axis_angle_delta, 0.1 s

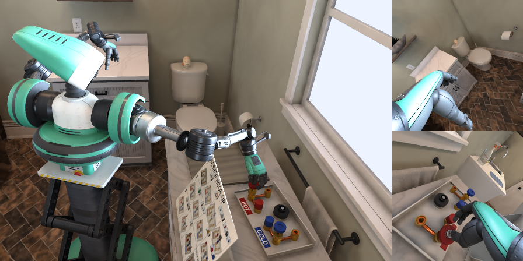R 141 -712 934, 1 0 -100, -79 -61 -1, 20, tips 15 30 123, 24 66 125, 7 66 125, -10 41 66, -21 39 59. L 489 87 1237, 0 -1 -100, -100 0 0, 96, tips 15 12 123, 21 -106 124, 4 -106 125, -13 -107 122, -28 -104 102. Base. Camera -918 -646 1884, 81 16 -56, 22 -97 4

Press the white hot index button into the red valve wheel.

right position: -0.1 -0.3 -0.2; rotation: 0.29 0.96 0.01 0.9; gripper: 2.5; thumb: 0.1 -0.4 0.1; index: 0.0 0.0 0.0; middle: 0.0 0.0 0.0; ring: 0.0 0.0 -0.1; little: 0.0 0.0 0.0
left position: 0.1 -0.5 0.0; rotation: 0.99 0.16 0.02 0.3
base: 0.0 0.0 0.0
